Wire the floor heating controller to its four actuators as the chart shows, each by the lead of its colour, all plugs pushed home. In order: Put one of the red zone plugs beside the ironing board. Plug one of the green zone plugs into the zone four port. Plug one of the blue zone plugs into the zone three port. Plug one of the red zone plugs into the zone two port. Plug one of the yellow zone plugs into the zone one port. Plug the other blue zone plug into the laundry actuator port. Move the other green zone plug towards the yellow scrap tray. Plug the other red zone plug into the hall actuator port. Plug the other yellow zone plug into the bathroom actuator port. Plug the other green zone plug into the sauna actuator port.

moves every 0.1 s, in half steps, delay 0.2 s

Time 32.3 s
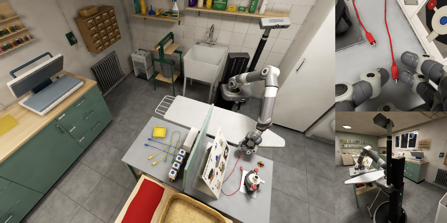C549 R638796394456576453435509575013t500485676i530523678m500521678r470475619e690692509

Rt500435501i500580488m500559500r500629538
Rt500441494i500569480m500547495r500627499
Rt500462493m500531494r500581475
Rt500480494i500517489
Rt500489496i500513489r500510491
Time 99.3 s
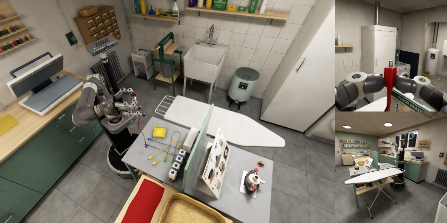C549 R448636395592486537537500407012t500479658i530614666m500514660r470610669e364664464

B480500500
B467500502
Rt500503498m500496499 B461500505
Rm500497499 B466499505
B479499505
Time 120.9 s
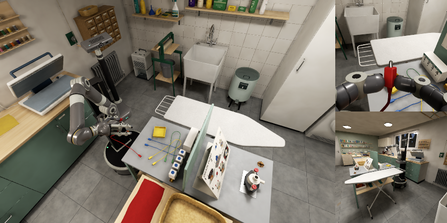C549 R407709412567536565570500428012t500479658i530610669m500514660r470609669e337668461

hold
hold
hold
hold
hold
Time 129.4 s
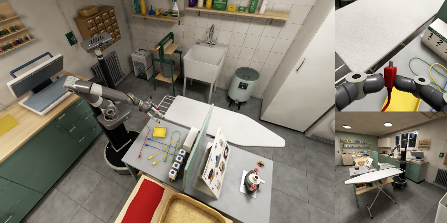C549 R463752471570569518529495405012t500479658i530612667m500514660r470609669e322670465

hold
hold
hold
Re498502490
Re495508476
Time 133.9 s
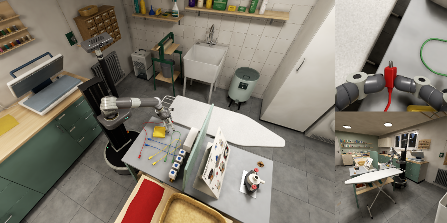C549 R492802475546588488491491401011t500480658i530602673m500514660r470596676e387691436

R508530490500502500500
R502520498i500497501
R498520498t500503499i500500499m500494497r500502499
R498518496i500504498r500503499
Ri500506497r500504498
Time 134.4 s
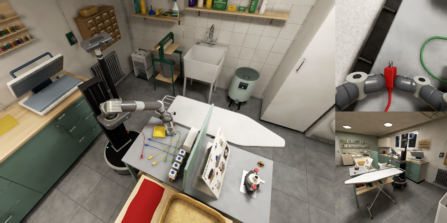C549 R495810472544589486489489401011t500480658i530598675m500514660r470598674e394697435

Ri500506497r500504498
hold
Ri500503498r500503499
R498508494t500502499i500502499m500495498r500501500
Rt500501499i500499500m500498499r500499500
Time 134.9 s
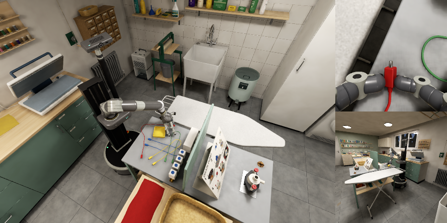C549 R495811472544589484489488401011t500480658i530603672m500514661r470603672e395697435

Rt500499500i500498501m500501500r500498501
Rt500498500m500502500r500498501
Rt500496500m500503500r500497502
Rt500495500m500505500
Rt500492500i500510494m500511499r500506497
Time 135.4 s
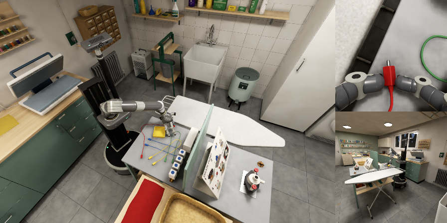C549 R495811471544589485489488401013t500479658i530603672m500515661r470606670e395697435

Rt500495500i500513492r500508495
Ri500514491r500514490
Ri500511492r500514489
Ri500509493r500515487
Ri500507495r500507494
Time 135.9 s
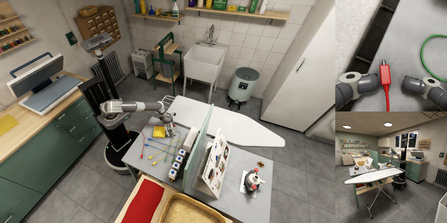C549 R495812471544589486489490401031t500472658i530616664m500526660r470617663e395698434

Rr500501499
hold
hold
Ri500501499
R498496500i500502498
R490476502500502500500
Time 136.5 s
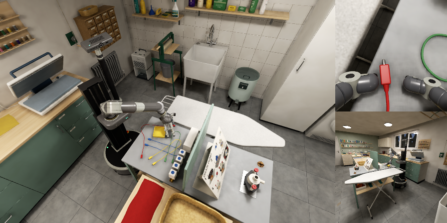C549 R495812471544589487489491401032t500471658i530623658m500527660r470625656e394698433

R480454497498508500500
R471438473498522496500
R464434441498538494500e441452518
R463448413496546494500e447460516
R468466393494550494500e461470517
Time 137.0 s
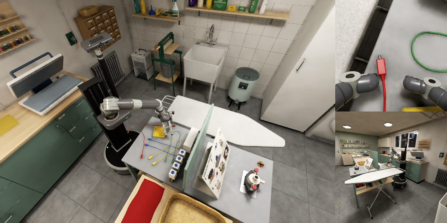C549 R492805470544588484484490402032t500471658i530623659m500527660r470625656e388691436

R474478385494552496500e475480513
R474484381494554496500e488488510
R476490381492554496500e500496506
R478494381490552496500e510504502
R482498379490552496500e520512495
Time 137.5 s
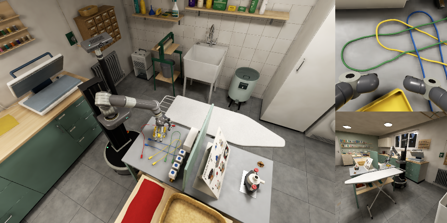C549 R482793439535584460437490423032t500471658i530623659m500527660r470625656e378684439

R482504379490552498500e530520489
R486512387490548500500e539528485
R490520402490542500500e541536481
R495526426492530500500e537536479
R500530454494518500500e525536473
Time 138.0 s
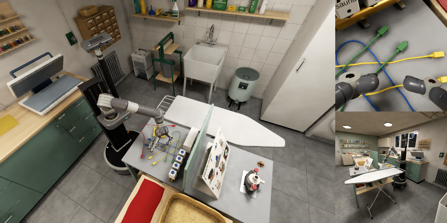C549 R477793409515580442410488459032t500471658i530623659m500527660r470625656e383688437

R503520480e515526481
R502508494
hold
hold
R503516484
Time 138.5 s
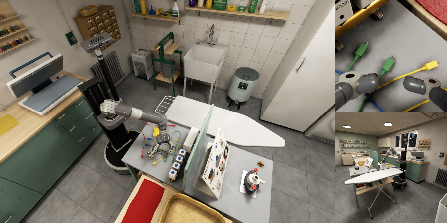C549 R476799394503578437403487478032t500471658i530623659m500527660r470625656e388695432

R505532470
R507538468e505536468
R507536476e501540462
R503534482e499538466
R500532488e499536470
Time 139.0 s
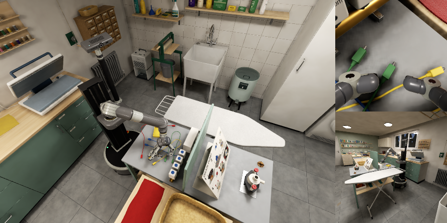C549 R477804389503577437403486478032t500471658i530623659m500527660r470625656e390700428

R502528494e499530476
R500520496e499524482
R500512498e496514488
hold
hold
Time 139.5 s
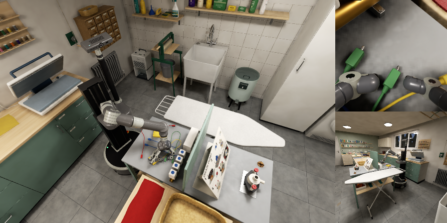C549 R477812386504577437403487478032t500472657i530623659m500527660r470625656e390709421

hold
Rt500498502
Rt500503501i500502498m500495500
hold
Rt500503501m500495500
Rt500503501m500495500
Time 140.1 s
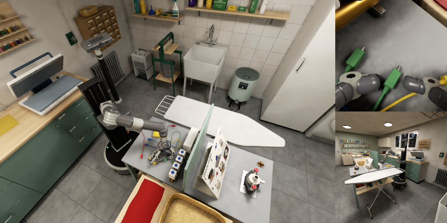C549 R478812386505577437403488478030t500473657i530623659m500526660r470625656e389710420

Rm500495500
Rt500502501m500495500
Rt500503501m500495500
Rt500503501m500495500
Rt500503501m500495500
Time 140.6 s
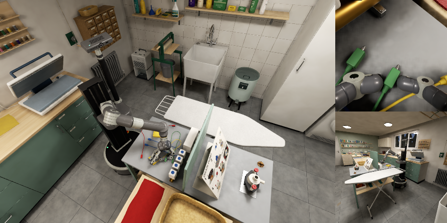C549 R478812386504577437403488478018t500477657i530622660m500518660r470625656e389710420

Rt500499500m500499499
Rt500500499i500501499m500497497r500497503
Rt500502499i500496503m500494496r500494505
R496506500i500492506r500493506
R496502500t500503500i500492506r500492506
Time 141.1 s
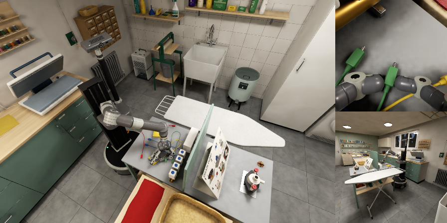C549 R478812386504577437403487478013t500478656i530621660m500514659r470624658e389710420

Rt500503500i500495504r500492506
Rt500504500i500499501m500495499r500492506
R500502500r500492506
R500500500500498500500i500499500m500494498r500492505
R500498500t500504499m500493497r500492505
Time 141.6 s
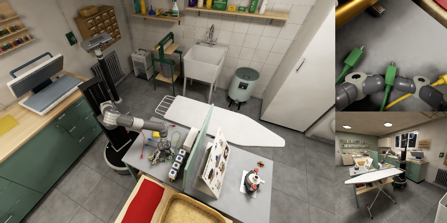C549 R477812386503577437403486478010t500479657i530609670m500513659r470617663e390710420

R500492500r500492505
R500482500i500503498r500492505
R500468498r500492505
R500458498t500503499m500495498r500492504
R500454500t500502500i500507495m500497499r500495503
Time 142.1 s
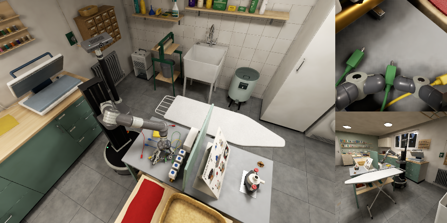C549 R477809386504577437404486477010t500480657i530603673m500513660r470607669e389708421

R500462502i500509494r500499501
R500480500i500510493r500504499
Rr500505498
Ri500506496r500504498
hold
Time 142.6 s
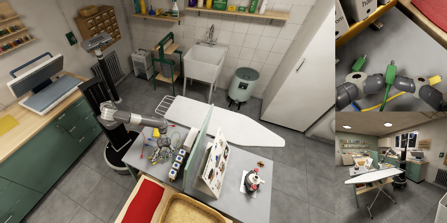C549 R477800386504577437404487477011t500479658i530609669m500513661r470604672e386703423

R504496506500496502500t500504498i500505496m500494497r500503498
R511490520500484506500t500506497i500501499m500491495r500499500
R523486539502468510500t500507496i500496502m500489494r500495503
R532490557499454516500t500508496i500493505m500487493r500492504e498490508
R539496570495442524500t500509495i500492505m500485491r500492505e508492512
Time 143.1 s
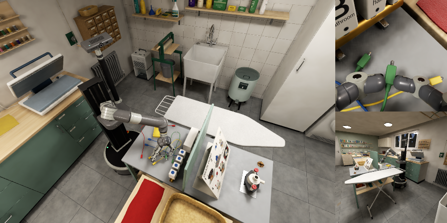C549 R479800388506577437405484472010t500480658i530615665m500513660r470608669e386702424

R543500574491438528500t500511495i500492505m500483490r500493504e521490521
R545502574485438529500t500512494i500493504m500481488r500494503e531492529
R547508572477440529500t500513493i500493504m500479486r500497501e541496536
R550512566473444527500t500513492i500494503m500477485r500498501e549500538
R552514558469448523500r500499500e553502540
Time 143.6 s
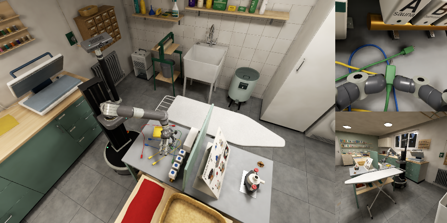C549 R491799409523576438444458428008t500481657i530604672m500513660r470597676e390699429

R548514542471458517500i500497501e549510534
R547514522482476509500i500497501
R538512507492490504500t500513493i500496501
R520506501
Rt500512493i500498501m500479486r500499501
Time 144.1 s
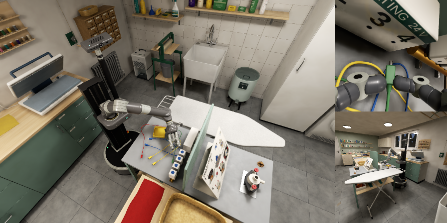C549 R505802420534565432481434427008t500481657i530597675m500513660r470595676e403701439

Rt500509495i500498501m500484490r500498501
Rt500506497i500497502m500489494r500496502
R500500500498504496500t500505497i500499501r500498501
R504500498494516488500
R510502496493520484500i500501499r500501499
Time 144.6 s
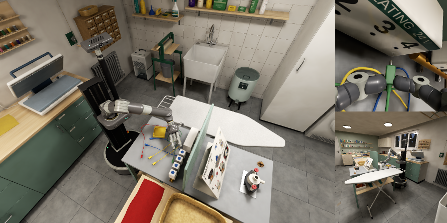C549 R507803420535565432482434427008t500481657i530593677m500513660r470593677e405703439

R518502493t500507497i500501499m500487493r500502499
R518500489498504498500t500509496m500485492
R516498491t500506497m500489494r500501500
R512500496
R508500498
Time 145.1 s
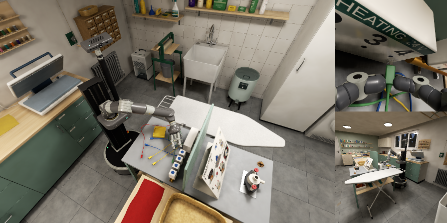C549 R510803418532559426468433432008t500481657i530593677m500512660r470594677e410706442

R504500496
R504500496
R506500494t500507497i500501500m500488493
R510500492t500509496m500485492r500501499
R514502491t500510495m500483490
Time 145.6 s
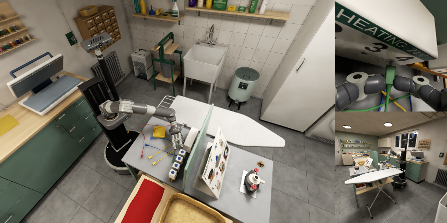C549 R512803418532559426468433433008t500481657i530594676m500512660r470594677e412707442

R516504489t500512494m500481489
R516504489t500513494m500479488
R518504489t500513494m500478488
hold
Rm500478487
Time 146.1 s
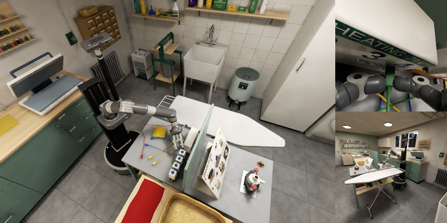C549 R514803416532559426468433433008t500481656i530595676m500512659r470595676e412708442

R510502494
R506502498
R502502500
R500502500
hold
hold
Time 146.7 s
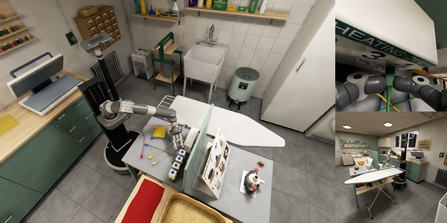C549 R514803416533559426468433433008t500481656i530595676m500512659r470595676e412708442

hold
Re505488520
Re509476540
Re510474546
Re510476546
Re510480546
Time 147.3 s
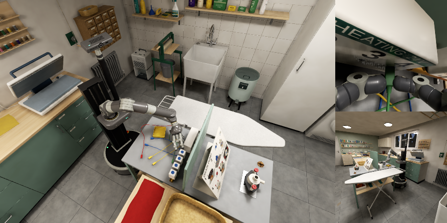C549 R514803416533559426468433433008t500481657i530595676m500512659r470595676e413705446

Re508482548
Re508484548
Re510486548
Re510488548
Re510490546
